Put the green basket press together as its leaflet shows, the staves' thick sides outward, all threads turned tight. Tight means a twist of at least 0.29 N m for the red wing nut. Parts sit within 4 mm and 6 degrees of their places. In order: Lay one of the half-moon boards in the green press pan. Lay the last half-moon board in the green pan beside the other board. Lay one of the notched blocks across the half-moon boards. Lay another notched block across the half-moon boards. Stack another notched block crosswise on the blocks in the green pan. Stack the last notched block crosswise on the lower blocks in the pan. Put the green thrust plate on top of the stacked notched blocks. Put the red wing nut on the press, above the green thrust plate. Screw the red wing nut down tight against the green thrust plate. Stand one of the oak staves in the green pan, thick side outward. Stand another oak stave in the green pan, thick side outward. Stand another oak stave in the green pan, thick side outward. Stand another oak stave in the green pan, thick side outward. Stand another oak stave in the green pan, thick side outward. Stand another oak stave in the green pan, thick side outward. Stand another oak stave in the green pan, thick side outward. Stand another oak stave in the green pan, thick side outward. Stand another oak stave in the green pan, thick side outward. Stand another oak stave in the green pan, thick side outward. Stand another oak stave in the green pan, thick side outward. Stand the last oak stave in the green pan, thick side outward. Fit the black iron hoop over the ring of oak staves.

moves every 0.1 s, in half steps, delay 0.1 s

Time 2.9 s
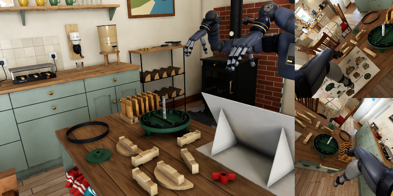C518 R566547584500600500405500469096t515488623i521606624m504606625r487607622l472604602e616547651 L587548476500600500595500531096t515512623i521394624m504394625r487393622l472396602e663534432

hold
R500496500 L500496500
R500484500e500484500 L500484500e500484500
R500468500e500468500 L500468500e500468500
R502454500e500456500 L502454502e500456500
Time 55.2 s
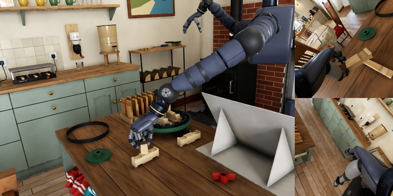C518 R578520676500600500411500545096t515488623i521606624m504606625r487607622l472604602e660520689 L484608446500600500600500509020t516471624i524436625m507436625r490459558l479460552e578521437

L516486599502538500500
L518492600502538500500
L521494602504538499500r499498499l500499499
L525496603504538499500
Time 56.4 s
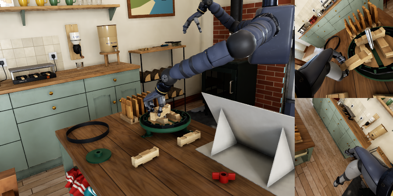C518 R578520676500600500411500545096t515488623i521606624m504606625r487607622l472604602e660520689 L501604509502600502571500430020t516471624i524436625m507436625r490457556l478458551e571525443

L541504580500532500500
L528514556500524498500
L516522530502512498500
L506518509502504500500
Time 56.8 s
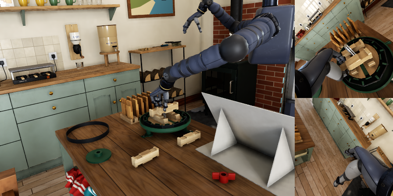C518 R578520676500600500411500545096t515488623i521606624m504606625r487607622l472604602e660520689 L509606524503600501555500417020t516471624i524436625m507436625r490457556l478458551e567528447

L502508502
hold
hold
hold
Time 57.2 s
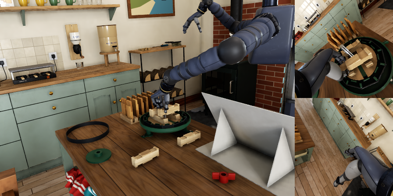C518 R578520676500600500411500545096t515488623i521606624m504606625r487607622l472604602e660520689 L509608525503600502555500416020t516471624i524436625m507436625r490457556l478458551e567529447

L500506500502502498500
L500512500504504497500
L500514500504504499500
L500514500502504502500
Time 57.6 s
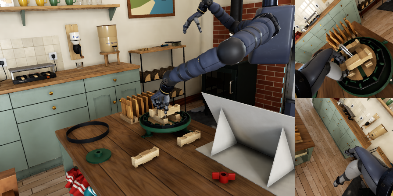C518 R578520676500600500411500545096t515488623i521606624m504606625r487607622l472604602e660520689 L509610525504600504553501415020t516471624i524436625m507436625r490457556l478458551e566530448

L500514502500502502500
L502512502499500504500
L502512502497500507500
L502510500495500507500
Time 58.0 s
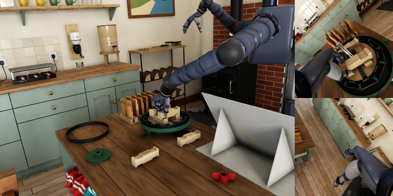C518 R578520676500600500411500545096t515488623i521606624m504606625r487607622l472604602e660520689 L509613525501600503552502415020t516471624i524436625m507436625r490457556l478458551e566531448

L502510500497500505500
L502508500497500505500
hold
L500502500
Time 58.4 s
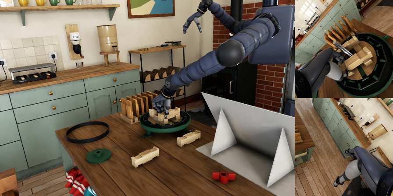C518 R578520676500600500411500545096t515488623i521606624m504606625r487607622l472604602e660520689 L509615525497600501552502415020t515471624i524436625m507436625r490457556l478458551e566531448

L500502500
hold
Lt501482494i499509497m499510496
Lt500494499i500503500m500503499
L500500500t500501500i500499500m500499500
L500498500t500502500i500498500m500498500
Lt500503500i500497500m500497500
L500498500t500504500i500496500m500496500
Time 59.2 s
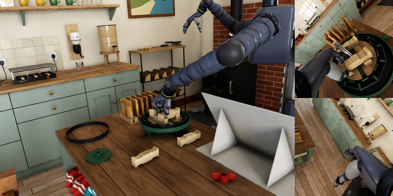C518 R578520676500600500411500545096t515488623i521606624m504606625r487607622l472604602e660520689 L509615525498600501552502415025t515474624i524433625m507434625r490457556l478458551e566531448

Lt500507500i500493500m500492500r500502504l501502503
Ll500501503
Lr500502507l501502506
L500494500r500500504l500501504
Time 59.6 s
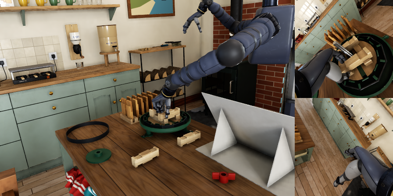C518 R578520676500600500411500545096t515488623i521606624m504606625r487607622l472604602e660520689 L509614525498600501552502415039t515481624i524427625m507426625r490459560l478460554e566531448

L500474500i500499500r500500502
L500448500r500500502l500500502
L504422499
L510404500r500500502l501500502
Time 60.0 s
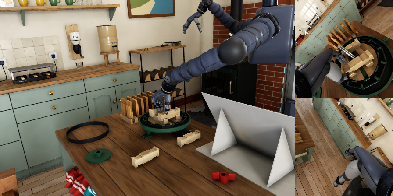C518 R578520676500600500411500545096t515488623i521606624m504606625r487607622l472604602e660520689 L509604525497600501552502415040t515481624i524426625m507426625r490459564l478460558e568527446

L533404504r500500502
L556418508
L575452513r500501501
L588488515r500501501
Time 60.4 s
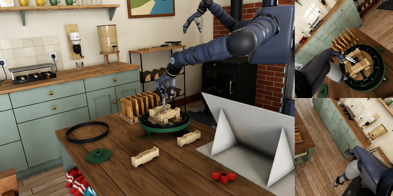C518 R578520676500600500411500545096t515488623i521606624m504606625r487607622l472604602e660520689 L520588527497600501552502415040t515481624i524426625m507426625r490459566l479461559e574521440

L588526513
L577550510
L558550508
L540536507
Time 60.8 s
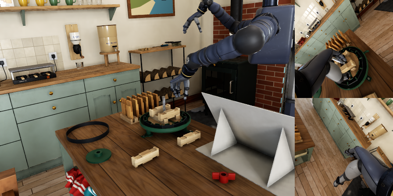C518 R578520676500600500411500545096t515488623i521606624m504606625r487607622l472604602e660520689 L536595529497600501552502415040t515481624i524426625m507426625r490460566l479460559e577521438

L521520504
hold
hold
hold
B500500499
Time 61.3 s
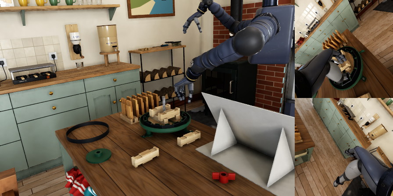C518 R578520676500600500411500545096t515488623i521606624m504606625r487607622l472604602e660520689 L539598530498600501552502415040t515481624i524426625m507426625r490460566l479460559e577521438

B500500490
B500500473
R503500504 B500500455
L501498504 B500500443
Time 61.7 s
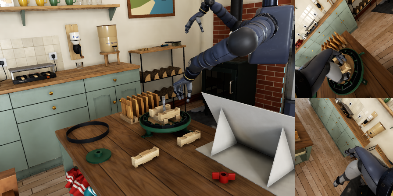C518 R587520682500600500414500551096t515488623i521606624m504606625r487607622l472604602e670520689 L538598538498600501546502411040t515481624i524426625m507426625r490460566l479460559e569521444

L503498506 B500500439
R504500501 B500500442
B500500452
R497498496 B500500467
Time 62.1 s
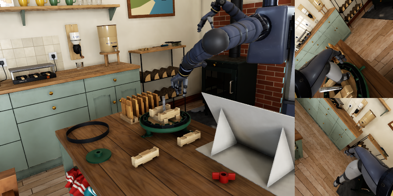C518 R611520693500600500424500565096t515488623i521606624m504606625r487607622l472604602e694520686 L538598560498600501530502405040t515481624i524426625m507426625r490460566l479460559e553521462

L497500496 B500500485
R493500497 L497502496
R495500497
L500500498
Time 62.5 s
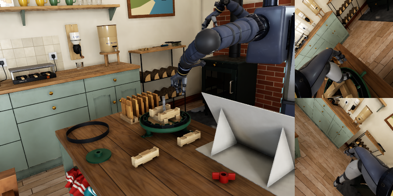C518 R614520694500600500425500567096t515488623i521606624m504606625r487607622l472604602e697520685 L538598563498600501528502404040t515481624i524426625m507426625r490460566l479460559e550521465

hold
hold
hold
hold
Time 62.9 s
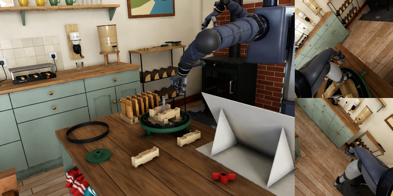C518 R614520694500600500425500567096t515488623i521606624m504606625r487607622l472604602e696520685 L538598563498600501528502404040t515481624i524426625m507426625r490460566l479460559e551521464

hold
L501502494500510500500i500499500m500499500
L501504486500520500500
L502508477500528500500
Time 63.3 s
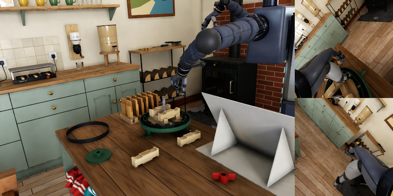C518 R614520694500600500425500567096t515488623i521606624m504606625r487607622l472604602e696520685 L538598562498600501521502402041t515481624i524425625m507425625r490460566l479460559e551521463

L503512473500534500500
L503512471500538498500
L501510471500540498500
L501510471500540500500
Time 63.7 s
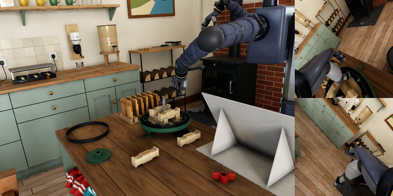C518 R614520694500600500425500567096t515488623i521606624m504606625r487607622l472604602e696520685 L539601556499600502494502400041t515481624i524425625m507425625r490460566l479460559e553519462

L503510471500540500500
L505510471500540500500
L503510473500540500500
L503510471500540500500
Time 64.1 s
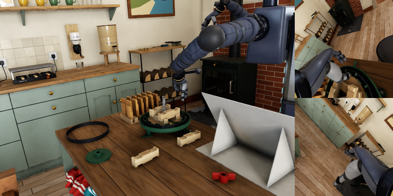C518 R614520694500600500425500567096t515488623i521606624m504606625r487607622l472604602e696520685 L540603550499600502465502406041t515481624i524425625m507425625r490460566l479460559e553519461

L503512471500540500500
L503512471500538500500
L503510473498538500500
L503510473498540500500
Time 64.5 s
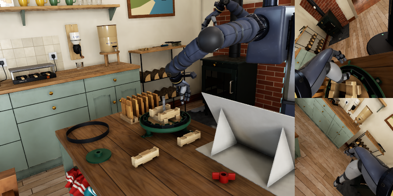C518 R614520694500600500425500567096t515488623i521606624m504606625r487607622l472604602e696520685 L541605543500600502440501420041t515481624i524425625m507425625r490460566l479460559e552520462

L501510471500540500500
L501510471500538500500
L503512471498538500500
L503512471498538500500
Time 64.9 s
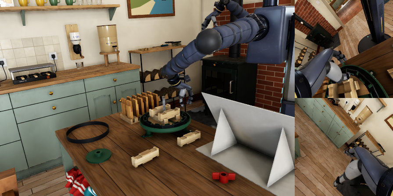C518 R614520694500600500425500567096t515488623i521606624m504606625r487607622l472604602e696520685 L541607537500600502419501441041t515481624i524425625m507425625r490460566l479460559e551522464

L503510471498538500500
L503510471498540500500
L503512471498540498500
L503512471500538498500
